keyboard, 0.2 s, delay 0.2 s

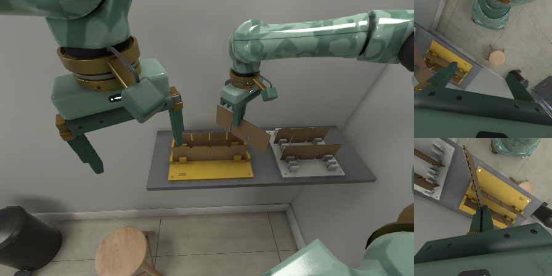R 88 356 413, 1 100 -1, -71 0 -71, 2. L -101 217 187, 0 100 0, -90 0 -44, 110. Base. Camera 544, 0 72 70, 100 0 0

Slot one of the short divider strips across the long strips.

R> a40 f2 w10 e11 x2
